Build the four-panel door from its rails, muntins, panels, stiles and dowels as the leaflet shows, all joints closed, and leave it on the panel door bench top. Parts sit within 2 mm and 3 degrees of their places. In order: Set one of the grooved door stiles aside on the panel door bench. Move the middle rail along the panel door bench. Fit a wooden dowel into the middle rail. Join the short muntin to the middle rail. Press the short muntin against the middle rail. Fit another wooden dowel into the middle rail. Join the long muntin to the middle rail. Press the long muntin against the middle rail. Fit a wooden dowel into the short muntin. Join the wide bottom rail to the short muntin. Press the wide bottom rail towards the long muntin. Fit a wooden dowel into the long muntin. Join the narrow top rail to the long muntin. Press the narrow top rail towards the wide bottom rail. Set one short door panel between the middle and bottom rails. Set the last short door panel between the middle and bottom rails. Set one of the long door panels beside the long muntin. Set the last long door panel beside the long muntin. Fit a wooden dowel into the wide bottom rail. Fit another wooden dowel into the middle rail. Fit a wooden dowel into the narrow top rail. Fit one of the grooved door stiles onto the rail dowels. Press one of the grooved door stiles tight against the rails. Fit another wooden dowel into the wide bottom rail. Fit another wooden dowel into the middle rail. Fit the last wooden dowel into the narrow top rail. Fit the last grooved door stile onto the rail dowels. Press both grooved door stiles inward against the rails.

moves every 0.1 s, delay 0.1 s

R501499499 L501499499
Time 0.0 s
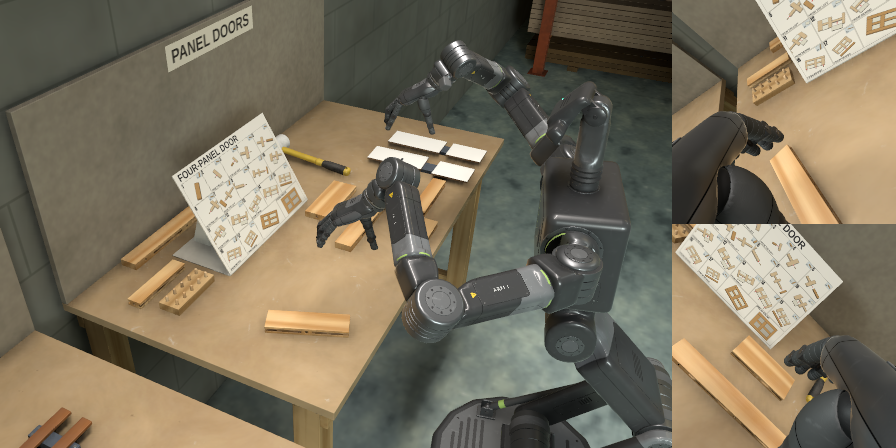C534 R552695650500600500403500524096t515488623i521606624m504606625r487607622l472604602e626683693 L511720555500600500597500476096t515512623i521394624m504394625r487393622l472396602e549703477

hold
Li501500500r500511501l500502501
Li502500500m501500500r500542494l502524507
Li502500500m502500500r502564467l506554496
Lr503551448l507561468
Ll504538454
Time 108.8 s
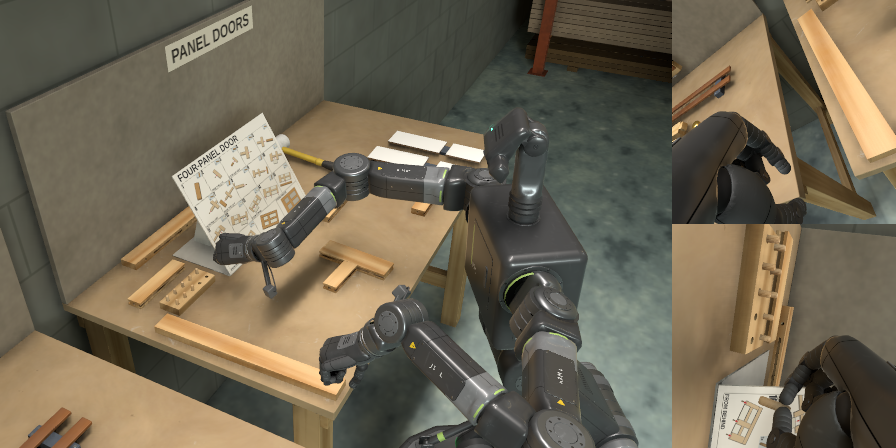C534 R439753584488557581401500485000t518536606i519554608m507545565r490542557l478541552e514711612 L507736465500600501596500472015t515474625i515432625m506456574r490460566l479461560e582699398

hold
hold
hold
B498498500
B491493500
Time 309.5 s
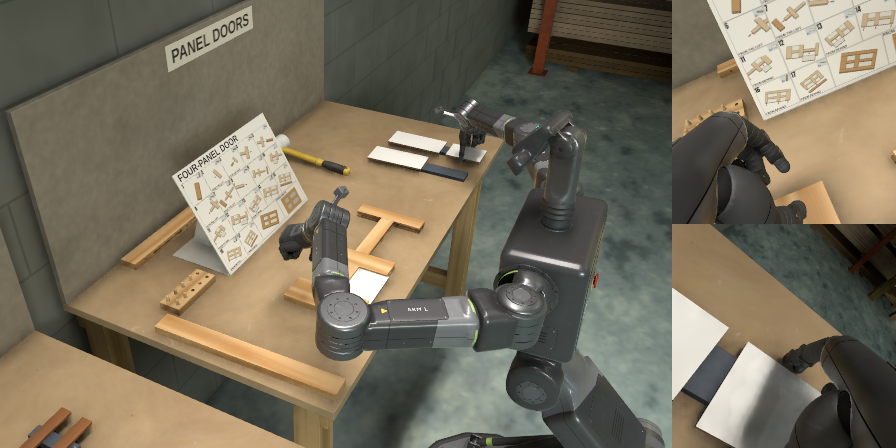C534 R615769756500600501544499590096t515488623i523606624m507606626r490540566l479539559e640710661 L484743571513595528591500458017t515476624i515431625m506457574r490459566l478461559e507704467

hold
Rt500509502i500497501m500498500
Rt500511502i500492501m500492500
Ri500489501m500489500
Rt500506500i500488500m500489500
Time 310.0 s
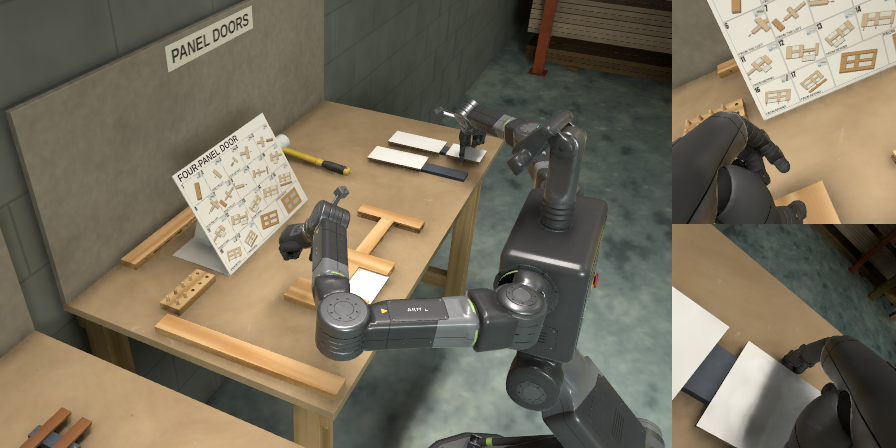C534 R615769756500600501544499590093t515495624i523602625m507603626r490540566l479539559e639710661 L484742571513595528591500458017t515476624i515431625m506457574r490459566l478461559e507704467

Rt500503501i500500501m500501500
Rt501511502i500500501m500501500r500500499l500500499
Rt501517502i500497501m500498500r500500497l501500497
Rt501517501i500492501m499494500
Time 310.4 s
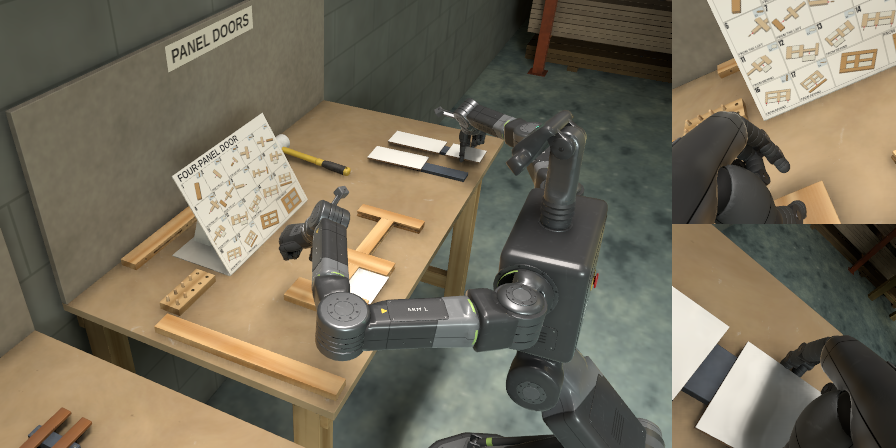C534 R615769756500600501544499590089t515496624i524600626m507600626r490540566l479539559e639710661 L484743571513595528591500458017t515476624i515431625m506457574r490459566l478461559e507704467

R501497499t500514501m499492500r500500497l501501497
R501490499i499491502r500500497l501501497
R500482498t500514501
R500473498r500500497l500500498
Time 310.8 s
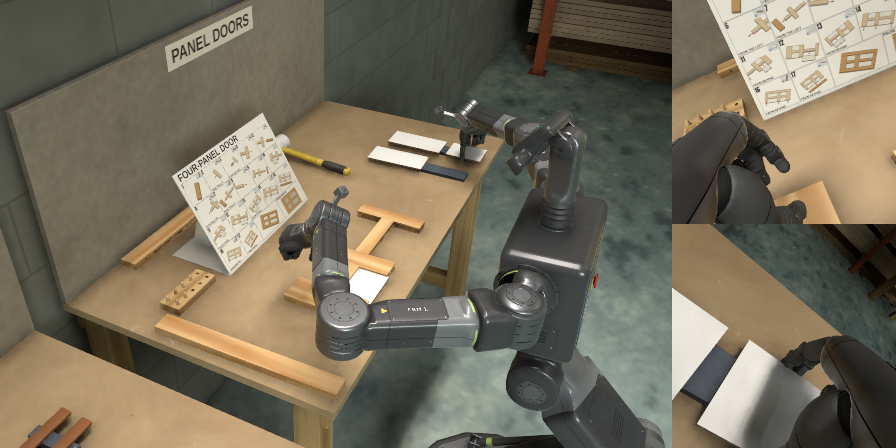C534 R615768756500600501544499590086t515498625i524600625m506600625r490540562l479540555e639710662 L484743571513595528591500458017t515476624i515431625m506457574r490459566l478461559e507704467

R501468498
R501470498m501493500r500501497l500500498
R500476498
R500486498
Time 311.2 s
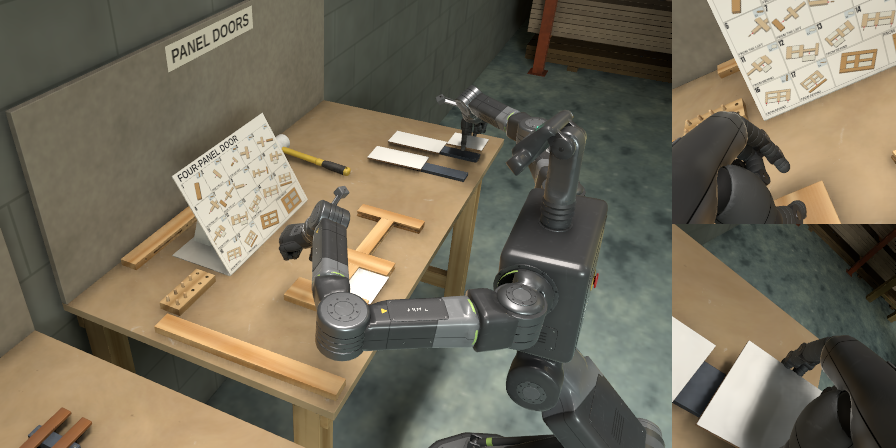C534 R615756756500600501544499590086t515498625i523600626m506600625r490540558l479540553e641706661 L484742571513595529591500458017t515476624i515431625m506457574r490459566l478461559e507704467

Rr500501498l500501499
hold
hold
Rt499514501r499501499l500501499
hold
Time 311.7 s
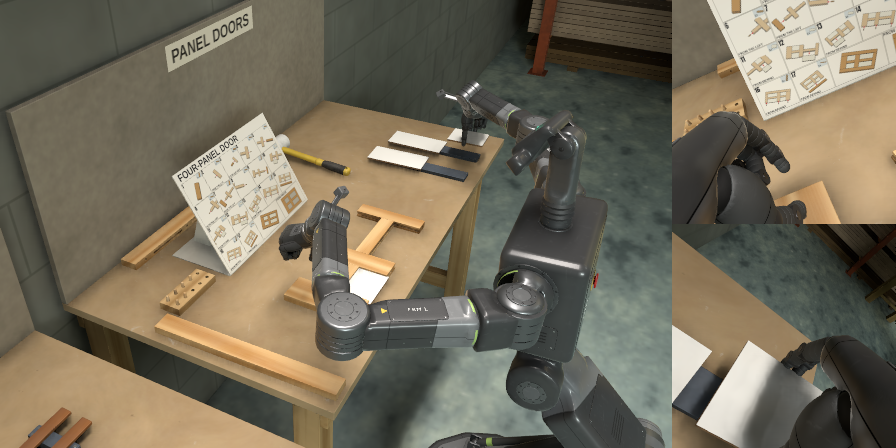C534 R615754756500600501544499590086t515498625i523599626m507599625r490542556l479541551e641706661 L484743571513595528591500458017t515476624i515431625m506457574r490459566l478461559e507704467

R502498498
hold
hold
R500497499
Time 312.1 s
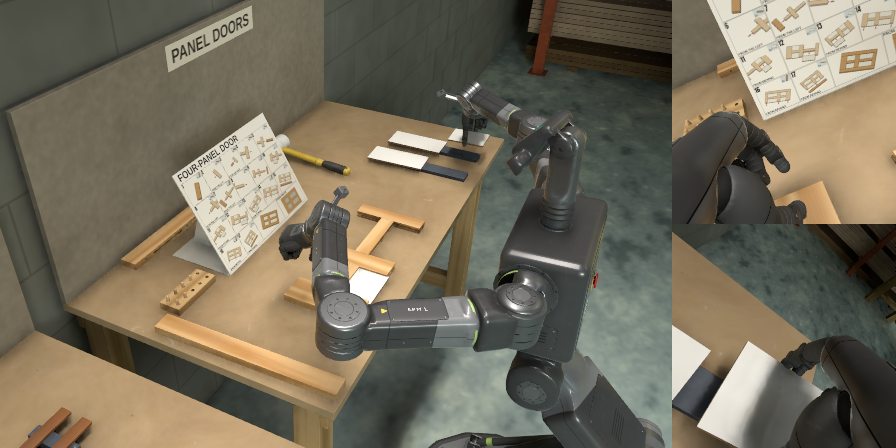C534 R616754755500600501544499590086t514498625i523599626m507599625r490542556l478542551e641706661 L484743571513595528591500458017t515476624i515431625m506457574r490459566l478461559e507704467

hold
Rt501514501m499493501r500501500
R496498494500499500500 L502498494
R488499485500496500500 L505497485500501500500
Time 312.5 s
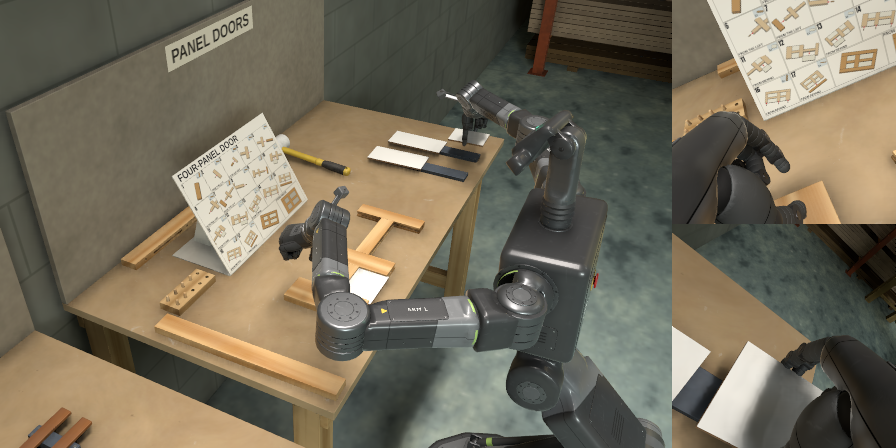C534 R616753756500600501544499590086t514498624i523599626m506600625r490543556l478542551e641706661 L484743571513595528591500458017t515476624i515431625m506457574r490459566l478461559e507704467

R479498475500493500500 L507496474499501501500
R471498465500491500500e523499497 L510495466499502501500
R465498460500489500500e521497496 L510495465499502501500
R462499457500488501500 L509496470499502501500
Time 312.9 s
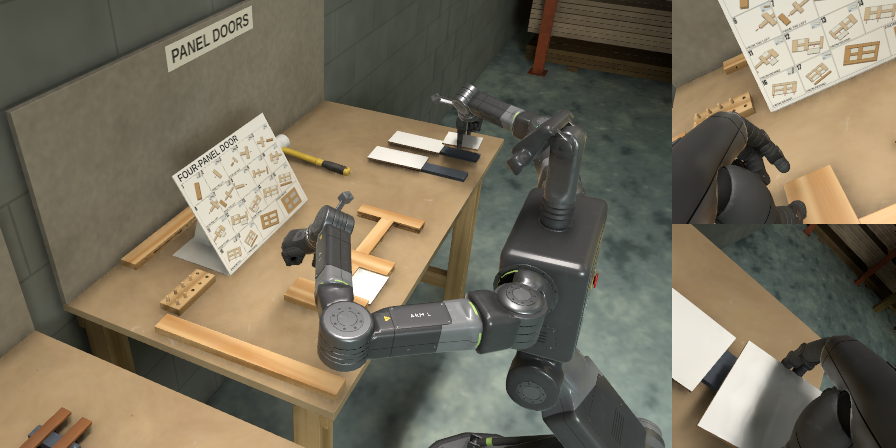C534 R608754747501600501536499593086t514498624i523599626m506599626r490543556l478542551e649706661 L487741563512595527590501457017t515476624i515431625m506457574r490459566l478461559e509704459

R461500458499488501500 L506498479
R461500458499488500500
R461500458499488500500
R461500458499488500500
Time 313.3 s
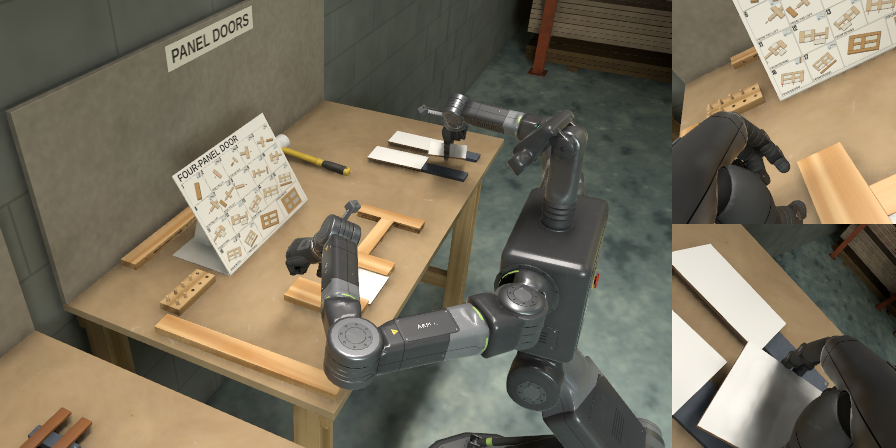C534 R591754728500600501518499598086t514498624i523599626m506599626r490543556l478542551e654706660 L489740554512596526590501456017t515476624i515431625m506457574r490459566l478461559e511704451

R461499458499488501500
R461499458499488501500
R461499457499488500500 L501499498
R462499458499488500500e485496503
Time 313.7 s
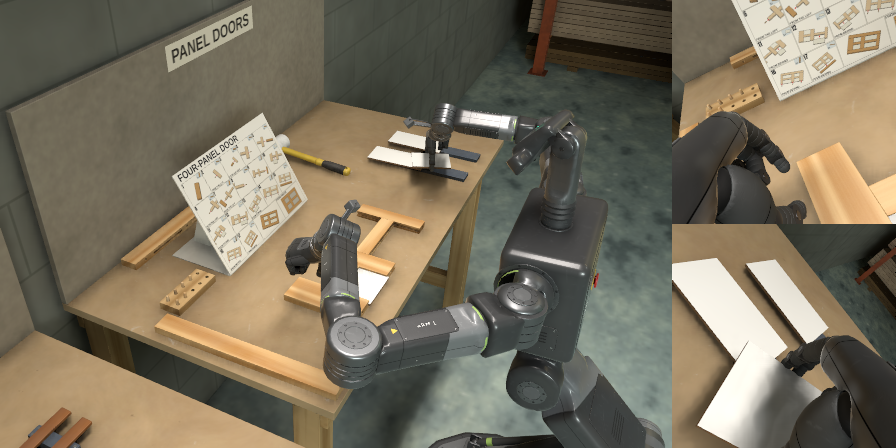C534 R577754713500600501503499600086t514498624i523599626m506599626r490543556l478542551e651706660 L489741554512596526590501456017t515476624i515431625m506457574r490459566l478461559e511704451

R462499458500488500500e482494503
R462499458500488501500
R461499457500487500500
R462498458499488500500 L500498499500500500500
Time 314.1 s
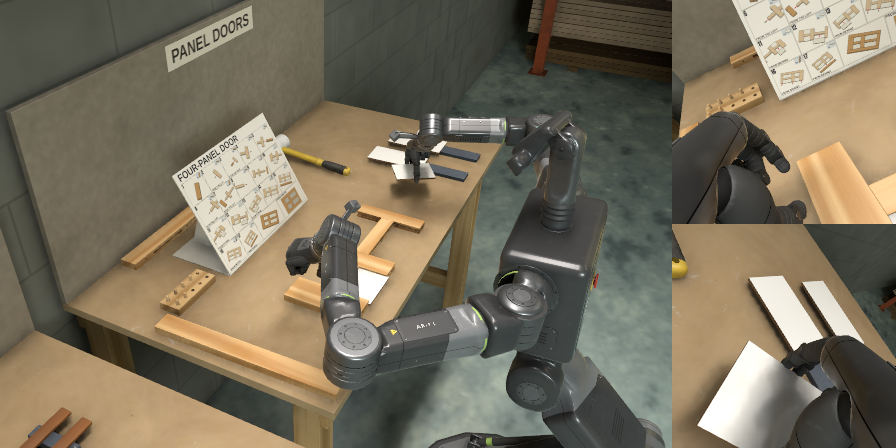C534 R561755696500600501486499599086t514498624i523599626m506599626r490543556l478542551e644704661 L489741554512596526590501456017t515476624i515431625m506457574r490459566l478461559e511704451

R462498458499488500500
R462498458500488501500
R462498457500487501500
R462499458500488501500e466495497
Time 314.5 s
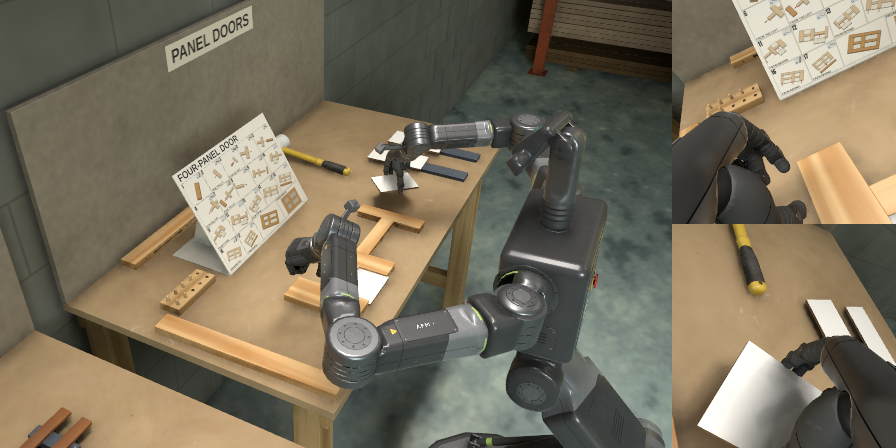C534 R546755678500600500469500595086t514498624i523599626m506599626r490543556l478542551e633704661 L489740554512596526590501456017t515476624i515431625m506457574r490459566l478461559e511704451

R462499458500488500500
R462498458500488500500t502515501m500493500
R462499457499488500500
R462498459499488501500
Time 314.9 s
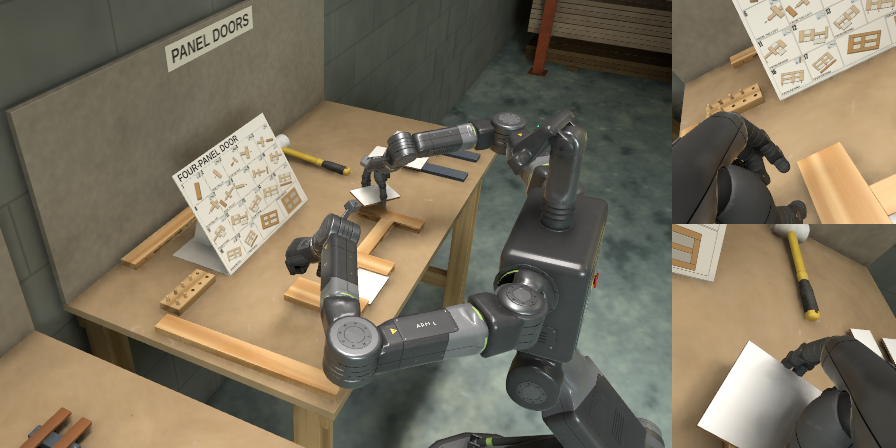C534 R530755661500600500453500588086t515498624i523599626m506599626r490543556l478542551e619703660 L489740554512596526590501456017t515476624i515431625m506457574r490459566l478461559e511703451

R462499459500488501500e462497488 L501499499
R463499458500488501500
R462498458500488501500
R462499458500488500500t499515501
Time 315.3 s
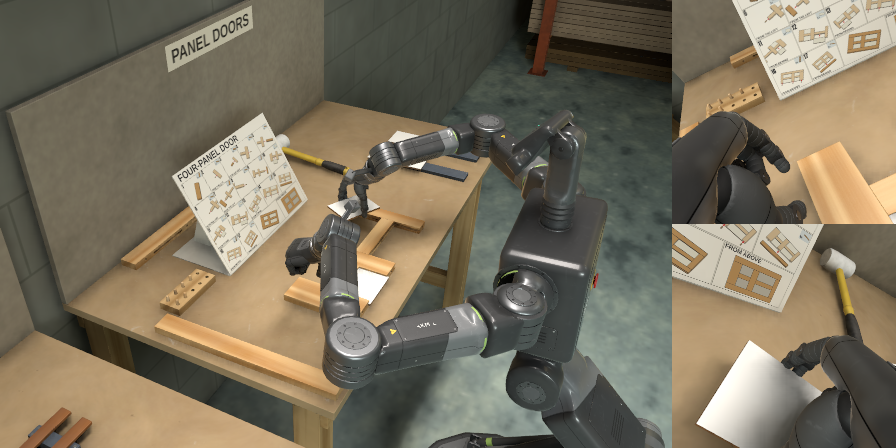C534 R514755644499600499439500579086t516498624i523599626m506599626r490543556l478542551e604702655 L489741554512596526590501456017t515476624i515431625m506457574r490459566l478461559e511703451

R462500459500488500500
R463500459500488501500e463500477
R463500459500488501500e466500476
R462499458500488501500e466500473
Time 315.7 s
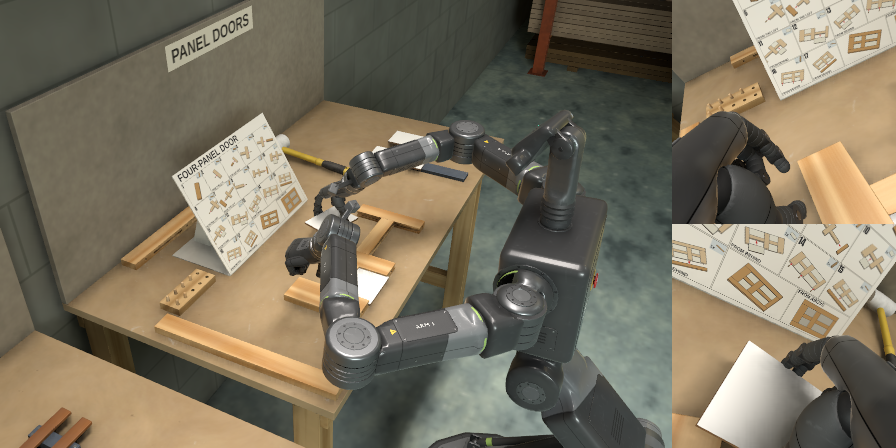C534 R499755627500600499426500567086t515498624i523599626m506599626r490543556l478542551e589703646 L489741554512596526590501456017t515476624i515431625m506457574r490459566l478461559e511703451

R463500459499488501500e468503472
R463500460500488501500e469503469
R467504464500489501500e471506469
R473509469500491501500e476508472
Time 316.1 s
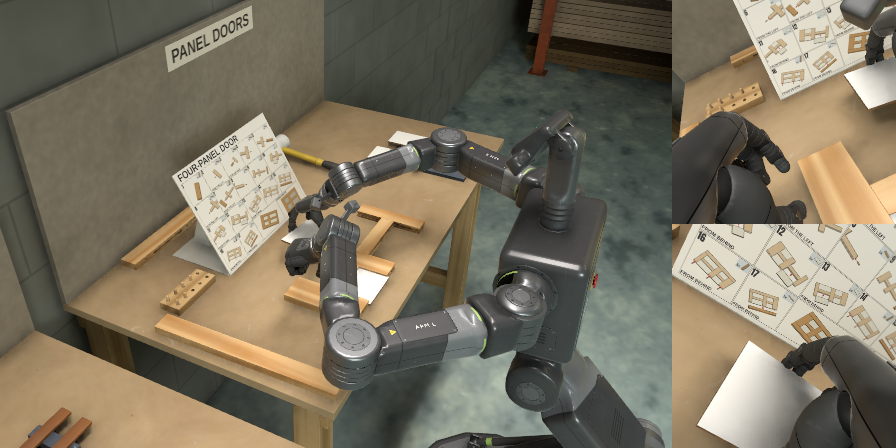C534 R483756610500600498416500554086t515498624i523599626m506599626r490543556l478542551e575704634 L489741553512596526590501456017t515476624i515431625m506457574r490459566l478461559e511703451

R483515480500494501500
R492520490
R498521497
R500519500
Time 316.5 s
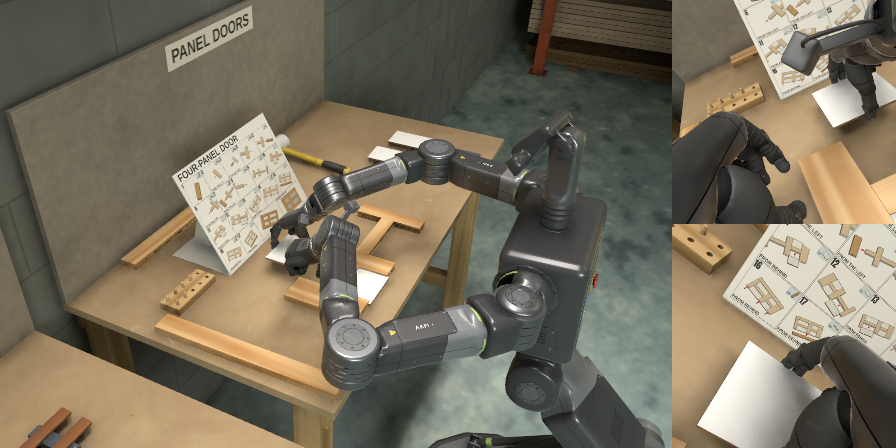C534 R475763600499600499411500545086t515498624i523599626m506599626r490543556l478542551e568709625 L489741553512596526590501456017t515476624i515431625m506457574r490459566l478461559e511703451

R501511501
R502505500
hold
hold
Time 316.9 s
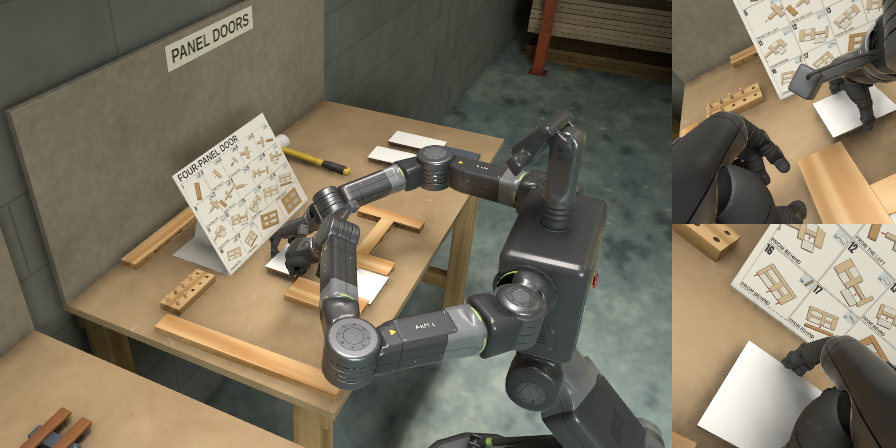C534 R474768600499600499411500546086t515498624i523599626m506599626r490543556l478542551e568711625 L489741553512596526590501456017t515476624i515431625m506457574r490459566l478461559e511703451

hold
hold
R501499501
R502499503 L502499501
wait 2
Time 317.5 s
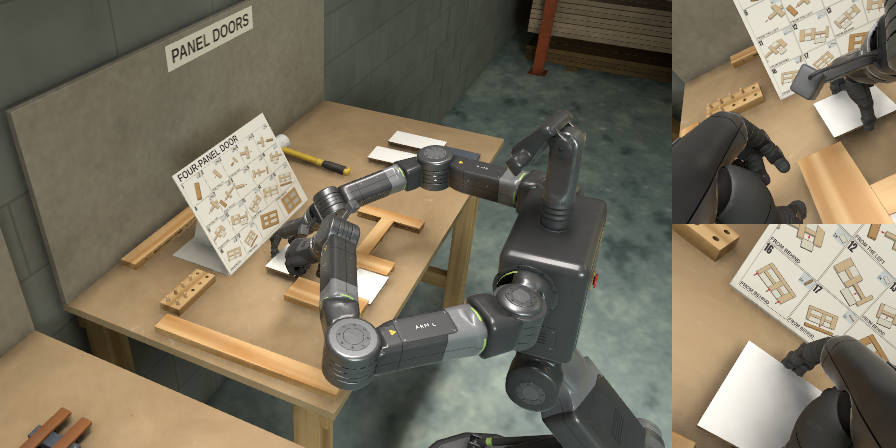C534 R475768600499600499411500546086t515498624i523599626m506599626r490543556l478542551e569711625 L489741554512596526590501456017t515476624i515431625m506457574r490459566l478461559e511703451

hold
R503499499502499503500
R505500498504499507500 L501498501
R506501497505499509500
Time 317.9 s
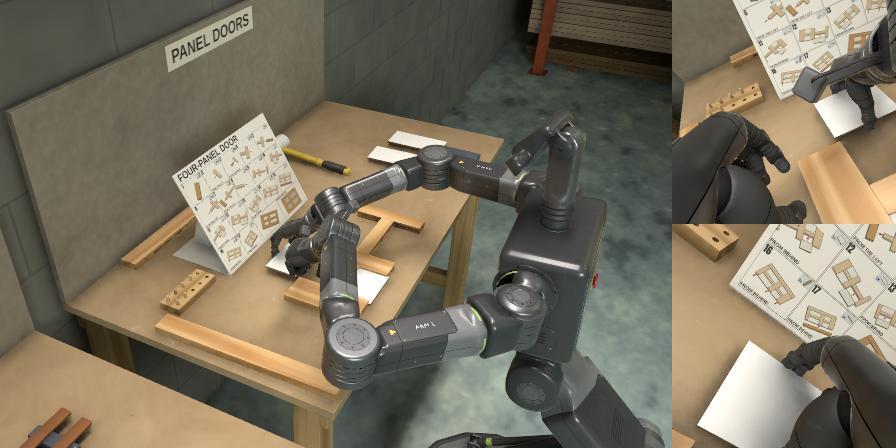C534 R475768600496600500411496545086t515498624i523599626m506599626r490543556l478542551e569711626 L489741554512596526590501456017t515476624i515431625m506457574r490459566l478461559e511703451

R506502497505499508500
R505501498
R505500498501500502500e500498501
R504499499
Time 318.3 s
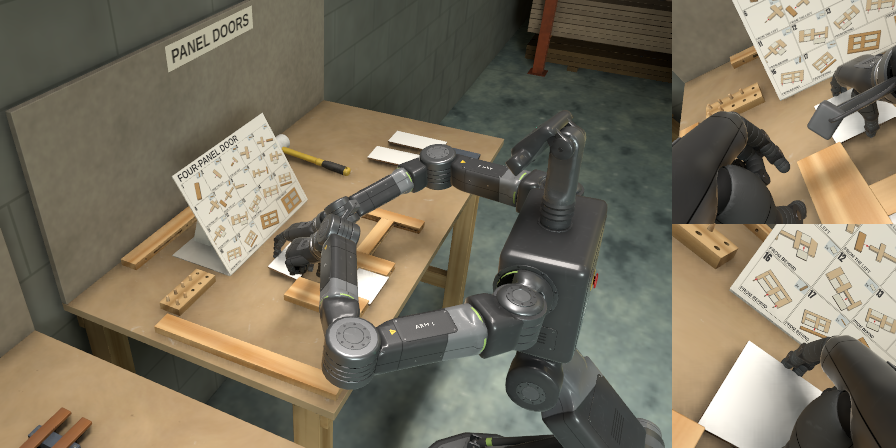C534 R476769599487599506411486544086t515498624i523599626m506599626r490543556l478542551e571712629 L489740554512596526590501456017t515476624i515431625m506457574r490459566l478461559e511703451

R504499499
R503499499
R502499498
R502499499
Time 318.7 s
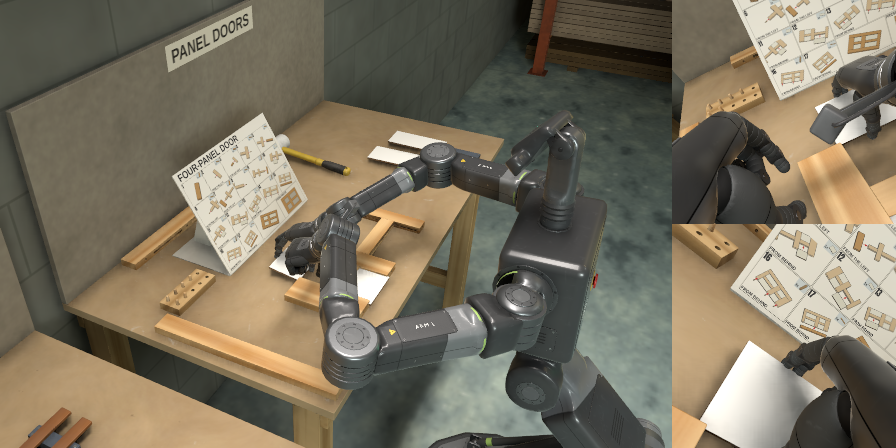C534 R477769599487599506411486544086t515498624i523600626m506600625r490543556l478542551e571711629 L489741554512596526590501456017t515476624i515431625m506457574r490459566l478461559e511703451

R502499500
R503499502
hold
hold
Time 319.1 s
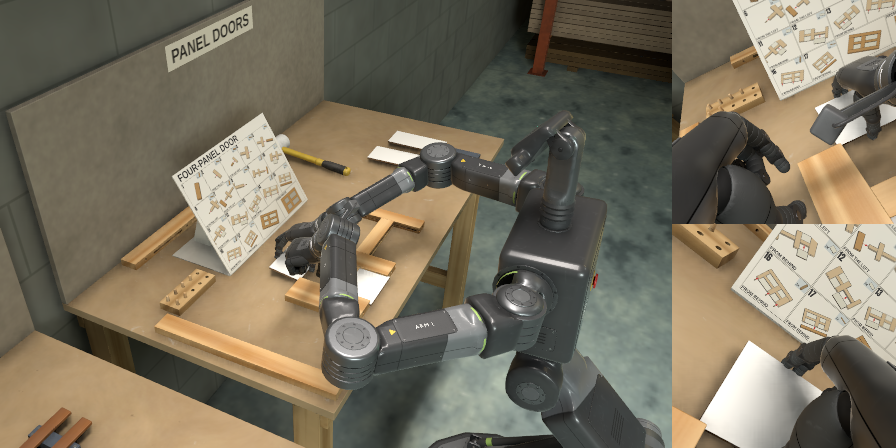C534 R477769599487599505411486544086t515498624i523600626m506600625r490543556l478542551e571711629 L489741554512596526590501456017t515476624i515431625m506457574r490459566l478461559e511703451

R501499500
R501498500
R502498500
R502497500
hold
R502497500
R502497500 L502499500
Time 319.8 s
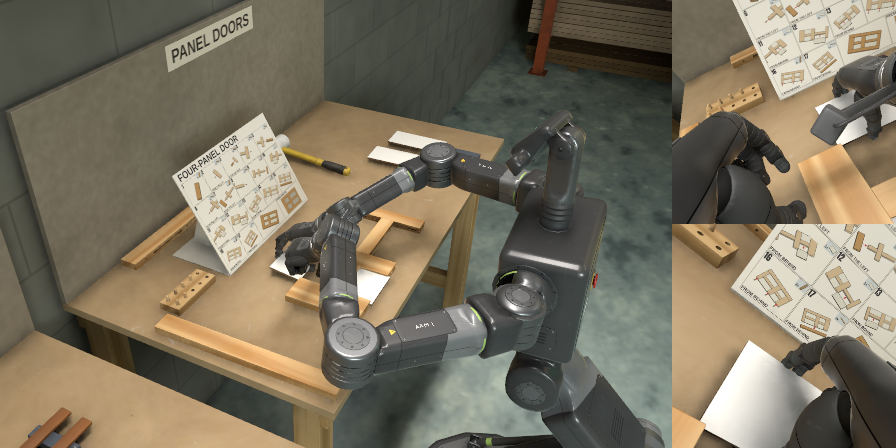C534 R477768599487599506411486544086t514498624i523599626m506600625r490543556l478542551e571711629 L489741554512596526590501456017t515476624i515431625m506457574r490459566l478461559e511703451

R502497500
hold
R501498500499500497500
R501500501497500495500
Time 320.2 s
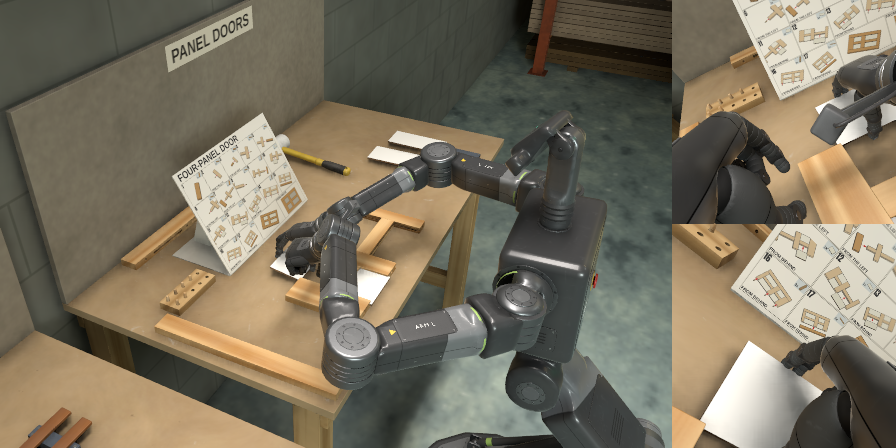C534 R478768599487599506411486544086t514498624i523599626m506600625r490543556l478542551e571711629 L489741554512596526590501456017t515476624i515431625m506457574r490459566l478461559e511703451

R501501500497500494500
R502501500497500494500
R502501499497500494500
R502501500497500495500
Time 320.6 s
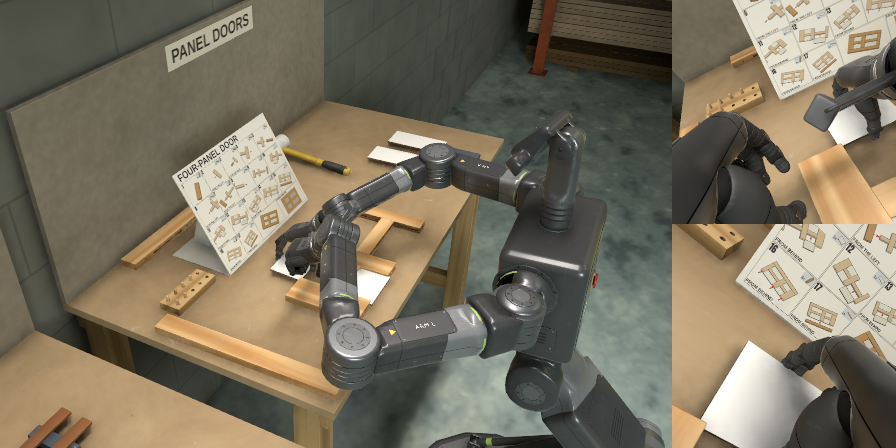C534 R478769599496600502410495544086t514498624i523599626m506600625r490543556l478542551e570711628 L489741554512596526590501456017t515476624i515431625m506457574r490459566l478461559e511703451

hold
R503499500
R503499500
hold
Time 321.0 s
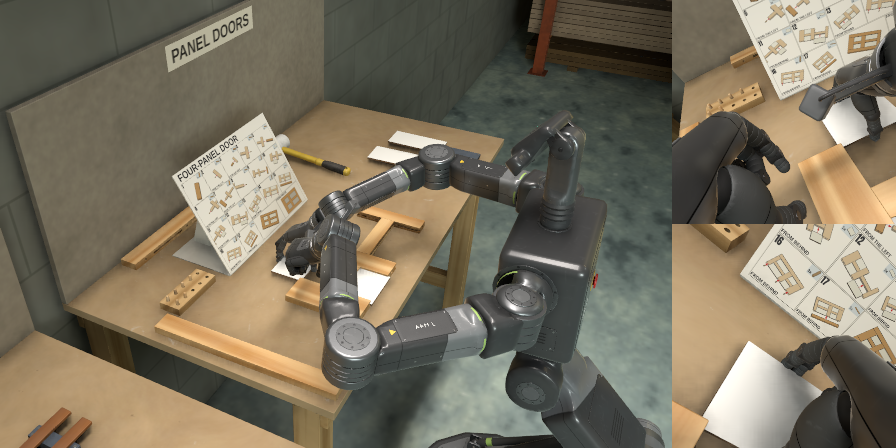C534 R478770598499600500410499544086t514498624i523599626m506600625r490543556l478542551e570711627 L489741554512596526590501456017t515476624i515431625m506457574r490459566l478461559e511703451

hold
Rt501514501i499492501m501492500
hold
R503499500
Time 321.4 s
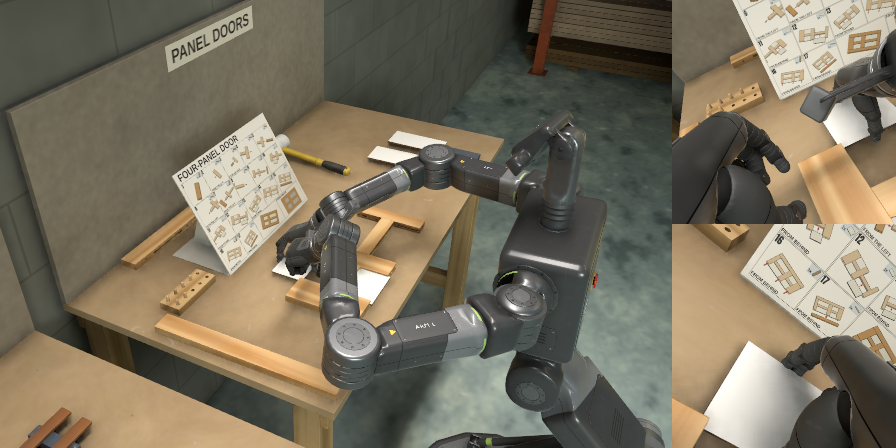C534 R479770598499600500410499544086t514498624i523599626m507599625r490543556l478542551e570711627 L489741554512596526590501456017t515476624i515431625m506457574r490459566l478461559e511703451

R506499498
R511498496
R515498494
R517498492e506496507
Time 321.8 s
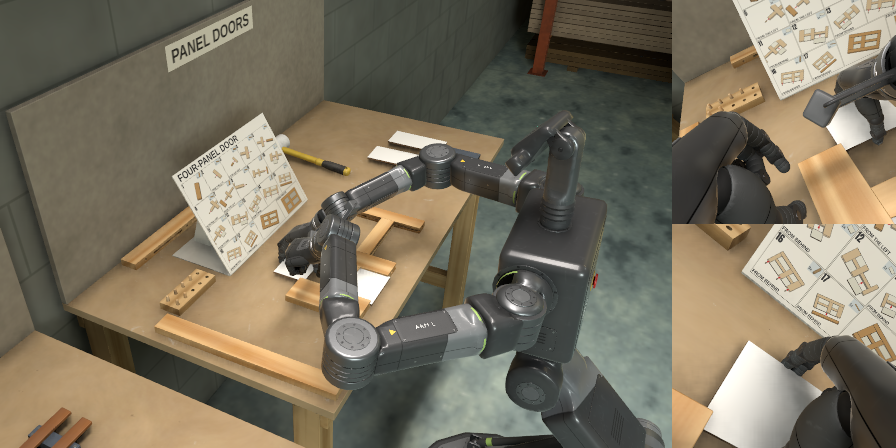C534 R481770597499600500410499544086t515498624i523599625m507599625r490543556l478542551e571711629 L489741554512596526590501456017t515476624i515431625m506457574r490459566l478461559e511703451

R517499492e505496506
R515498493
R513499494
R509499497t500507501i500497501m500497501
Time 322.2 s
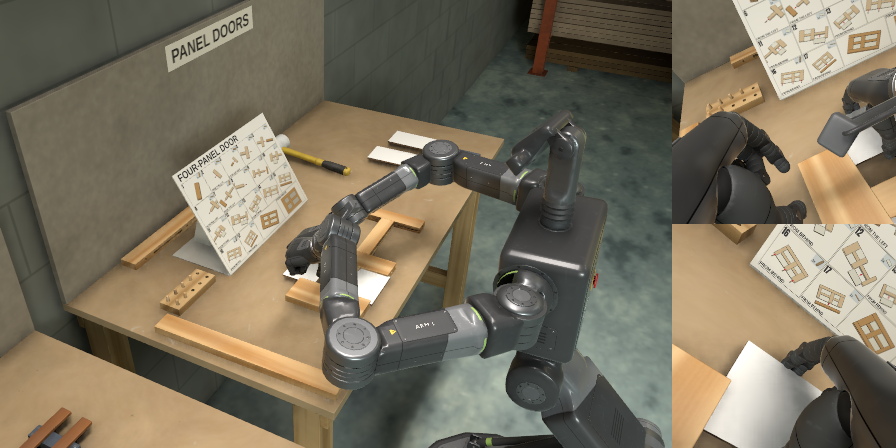C534 R487770594499600500410499544086t515498624i523599625m507599625r490543556l478542551e573710632 L489741554512596526590501456017t515476624i515431625m506457574r490459566l478461559e511703451

R505499499t500499500i500500501m500499500
Ri500501500m500501500
Rt500499500i500501500m500501500
Rt500499500i500502499m500502500
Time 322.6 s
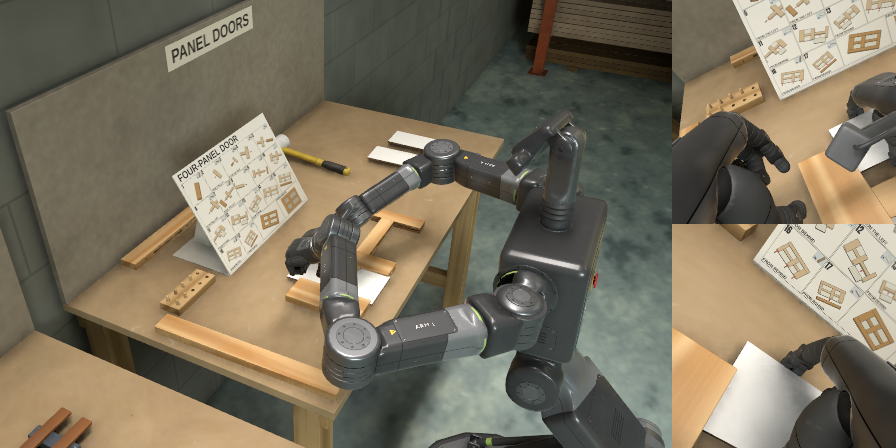C534 R489770593499600500410499544090t515496624i523600626m507600625r490543556l478542551e574710632 L489741554512596526590501456017t515476624i515431625m506457574r490459566l478461559e511703451

Rt500498500i500503499m500503500
Rt500492499i500504499m500505500r500498503l500499503
Ri500504499r500497504
Rm499503500r500499505l501498506
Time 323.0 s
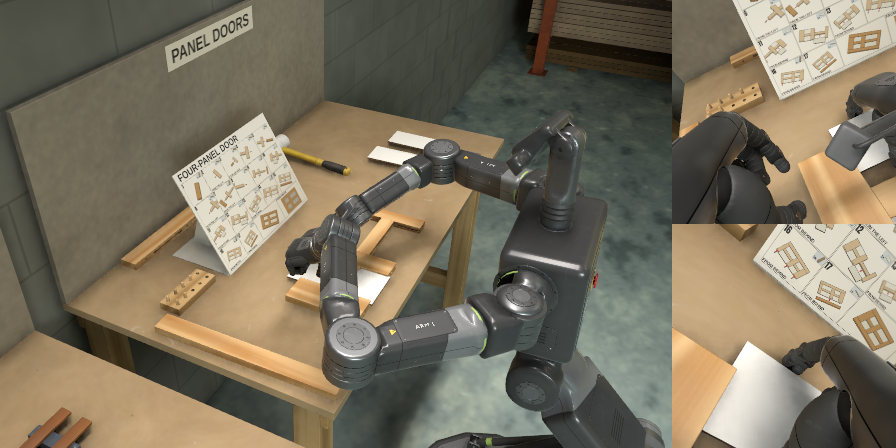C534 R489770593499600500410499544096t515490624i524605625m507604626r490542558l478541552e574710632 L489741554512596526590501456017t515476624i515431625m506457574r490459566l478461559e511703451

Rr500499503l500499504
Rl500500503
Rr500500502l500500502
Rr500500502
Rr500500502l501500502
Rr500500502
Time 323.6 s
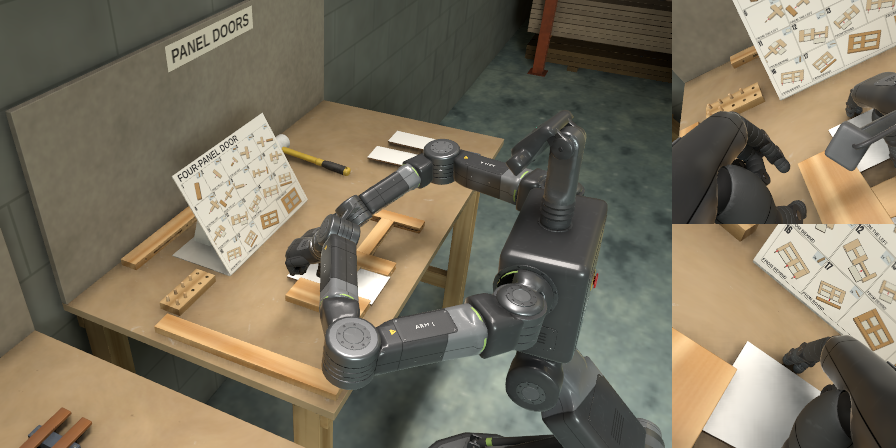C534 R489770593499600500410499544096t515487623i524606624m506606626r490540563l478540558e574710632 L489741554512596526590501456017t515476624i515431625m506457574r490459566l478461559e511703451

Rr500500502l501500501
Rr500500502
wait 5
R500498500499500498500
R499496501497500495500
R498493501495500491500
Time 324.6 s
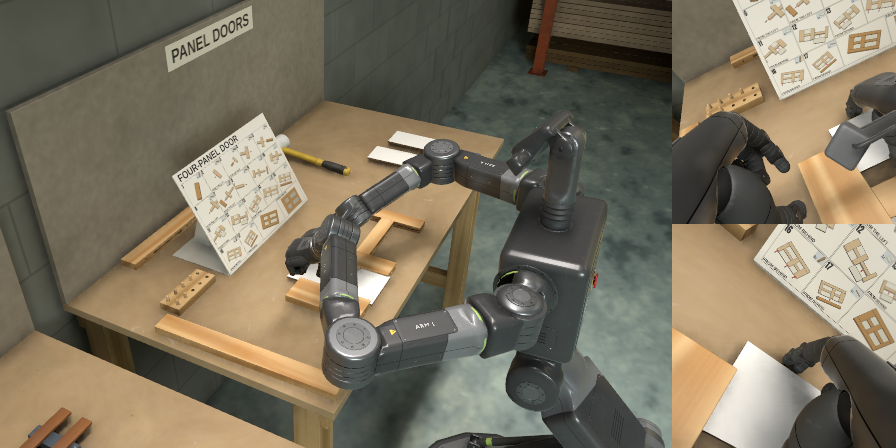C534 R489770593500600499410500544096t515487623i524606624m506606626r490540566l479540559e573710632 L489741554512596526590501456017t515476624i515431625m506457574r490459566l478461559e511703451

R498491503494500487500
R498491502493500486500
R500492500493500486500
R504494498495500489500
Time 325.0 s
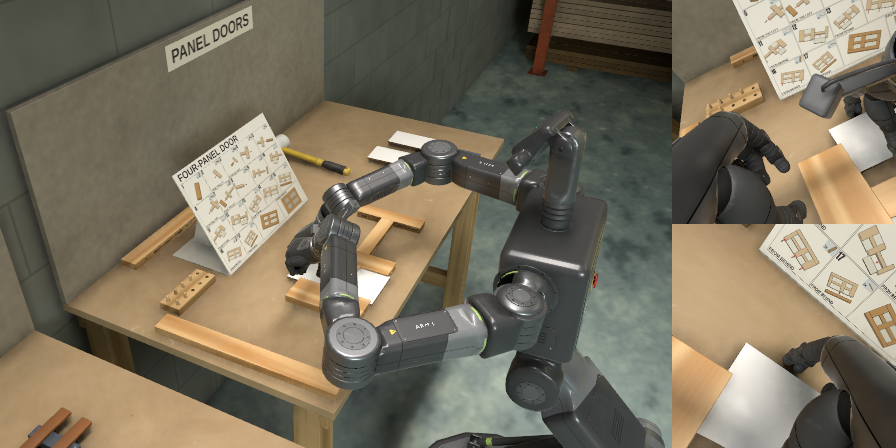C534 R488767594516598491412519543096t515487623i524606624m506606626r490540566l479540559e570709628 L489741554512596526590501456017t515476624i515431625m506457574r490459566l478461559e511703451

R509495496497500493500
R513497494498500497500
R515497494e505496507
R515498494
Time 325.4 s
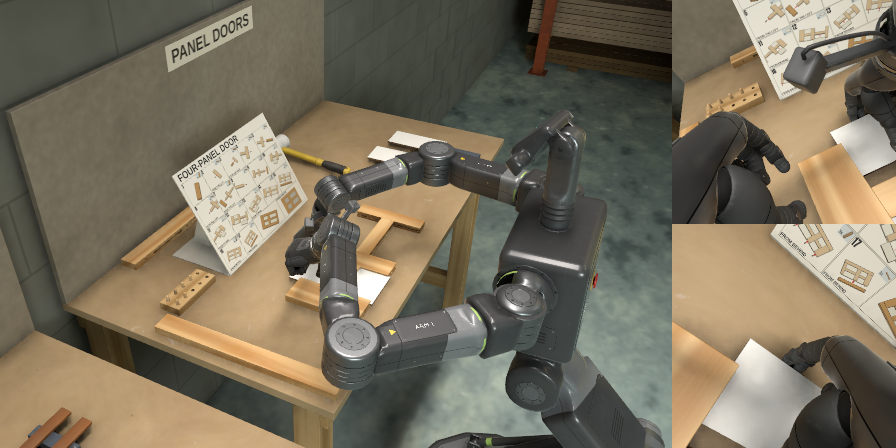C534 R491765592528595486415531542096t515487623i524606624m506607626r490540566l479540559e569708626 L489741554512596526590501456017t515476624i515431625m506457574r490459566l478461559e511703451

R513499495
R510500496
R507499498
hold
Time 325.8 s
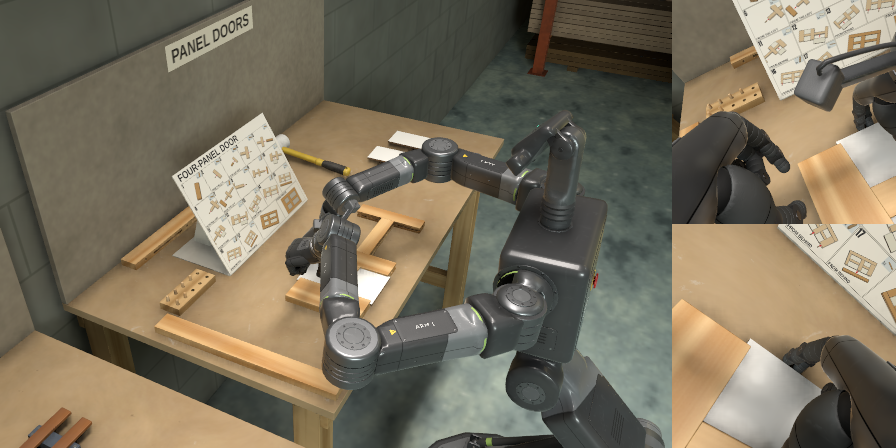C534 R496765589527595486415531542096t515487623i524606624m506607626r490540566l479540559e571707629 L489741554512596526590501456017t515476624i515431625m506457574r490459566l478461559e511703451

hold
R502499500
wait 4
Ri500499500m500498499
hold
Rm500498500
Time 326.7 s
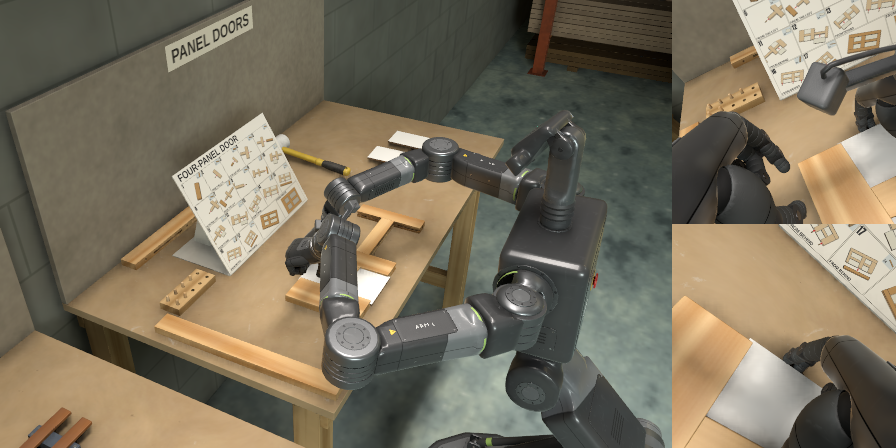C534 R497765589528595486415531542096t515487623i524607624m506607625r490540566l479540559e571707630 L489741554512596526590501456017t515476624i515431625m506457574r490459566l478461559e511703451

Ri500499501
Ri500498501
hold
Rm500498501
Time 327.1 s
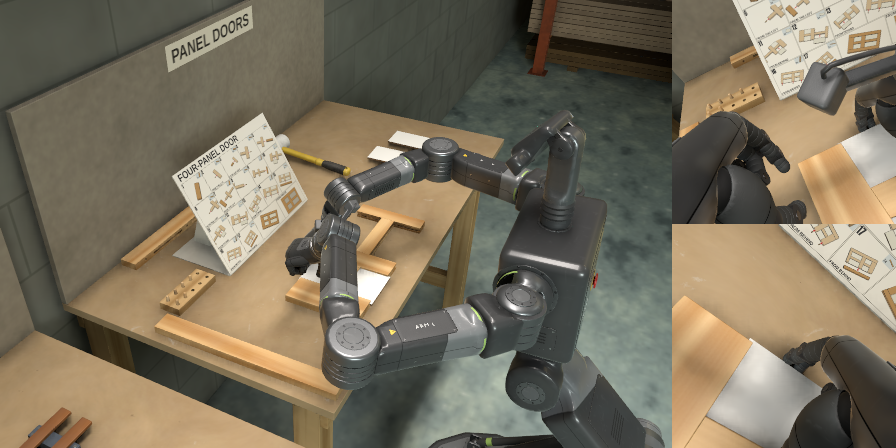C534 R497765589528595486415531542096t515487623i524606624m506606625r490540566l479540559e571707630 L489741554512596526590501456017t515476624i515431625m506457574r490459566l478461559e511703451

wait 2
Ri500498500
R501498500i500497500
R499495501i500497501
R497489502i500496501
R496480503m500501500
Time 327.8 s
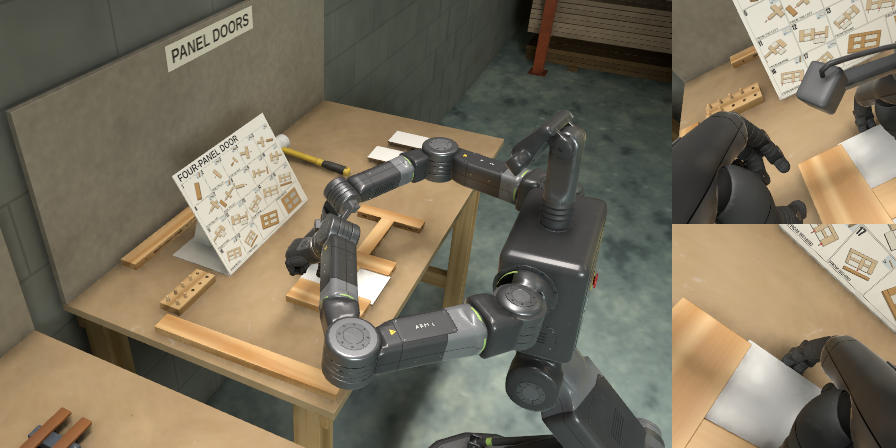C534 R496764590528595486415531542096t515487623i524604625m506605626r490540566l479540559e571707629 L489741554512596526590501456017t515476624i515431625m506457574r490459566l478461559e511703451

R496474503i500502500
R497473503
R499477502i500504499
R500486501
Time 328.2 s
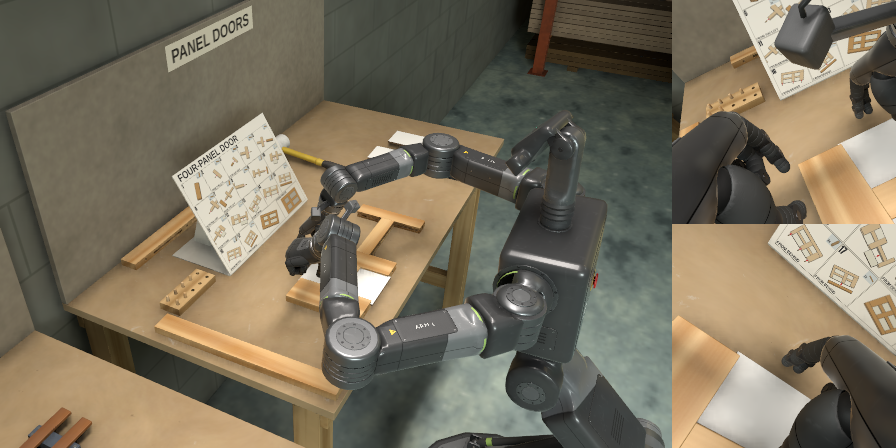C534 R494756590528595486415531542096t515487623i524605625m506606626r490540566l479540559e571703628 L489741554512596526590501456017t515476624i515431625m506457574r490459566l478461559e511703451

hold
hold
hold
B500497500
B498488500
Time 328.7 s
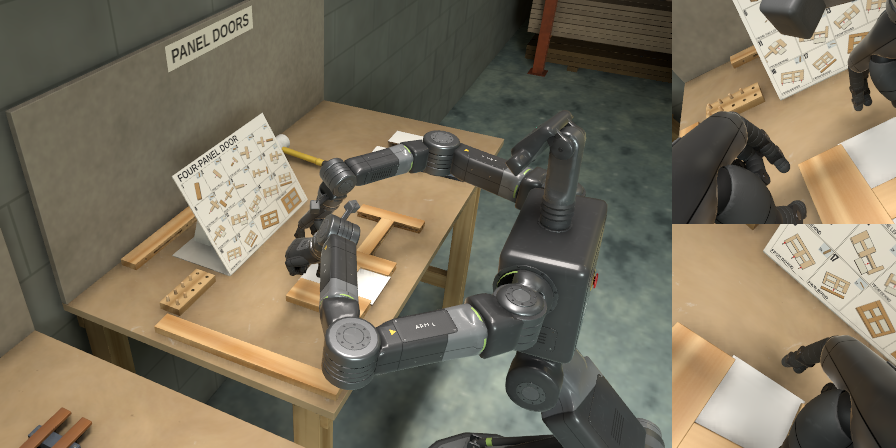C534 R494753591528595486415531542096t515487623i523603625m506606626r490540566l479540559e570702628 L489741554512596526590501456017t515476624i515431625m506457574r490459566l478461559e511703451

B496474499
B493461499
B491450499
B490442499
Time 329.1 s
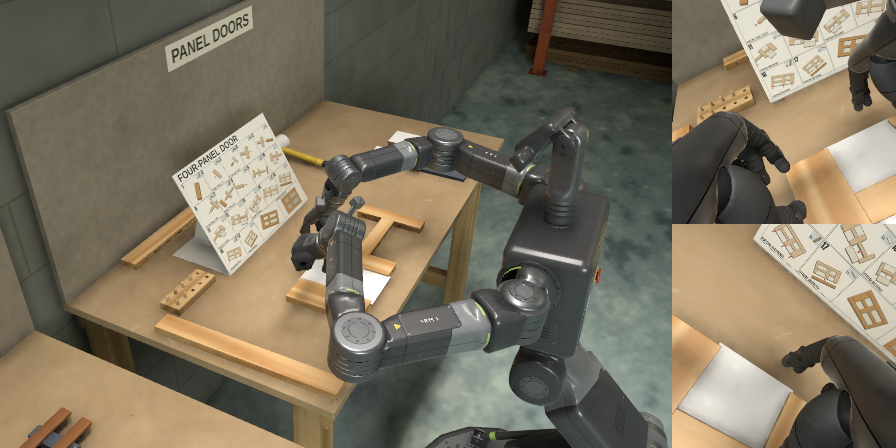C534 R499753598528595486415531542096t515487623i523603625m506606626r490540566l479540559e576702636 L494741561512596527590501455017t515476624i515431625m506457574r490459566l478461559e516703460

B490437498
B489436498
B489437498
B490442499
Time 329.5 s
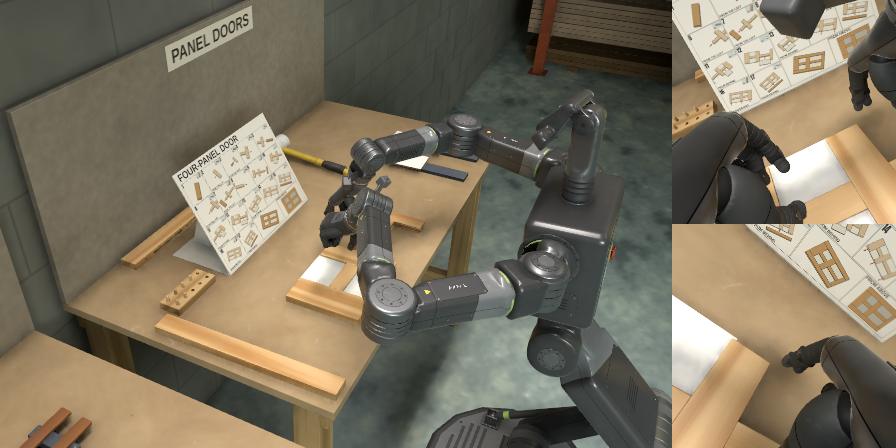C534 R515753620528595486415531543096t515487623i523603625m506606626r490540566l479540559e591702657 L509741583512596526589501455017t515476624i515431625m506457574r490459566l478461559e531703480

B492450499
B494461499
B496474499
B498487500
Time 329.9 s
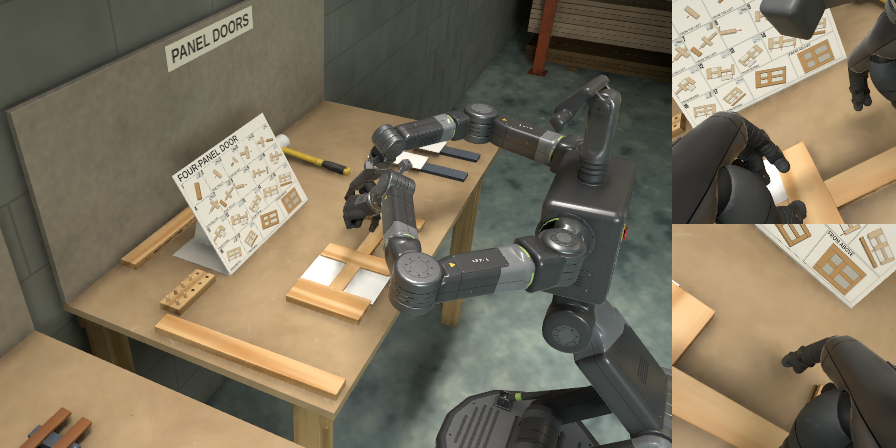C534 R528753639527595485415531543096t515487623i523603625m506606626r490540566l479540559e604702674 L523740602512596526589501455017t515476624i515431625m506457574r490459566l478461559e543703498

hold
hold
hold
hold
